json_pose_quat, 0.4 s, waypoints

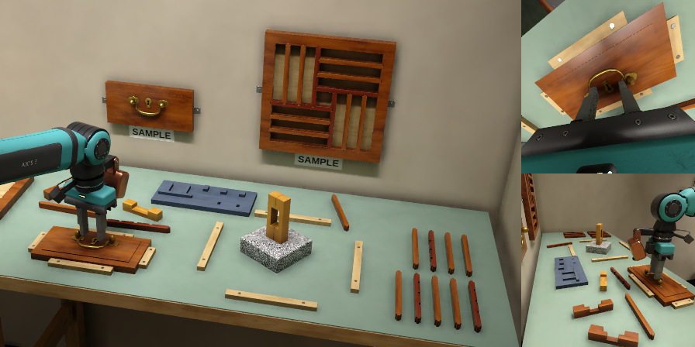R 357 -226 907, 0 0 -100, 56 83 0, 37. Camera -1019 -355 1777, 87 -16 -46, -15 -99 5
{"arm": {"position": [0.357, -0.226, 0.907], "rotation": [0.003, 0.296, 0.955, -0.001], "gripper": 0.037}}

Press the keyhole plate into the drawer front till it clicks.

{"arm": {"position": [0.339, -0.211, 0.995], "rotation": [0.003, 0.297, 0.955, -0.001], "gripper": 0.070}}
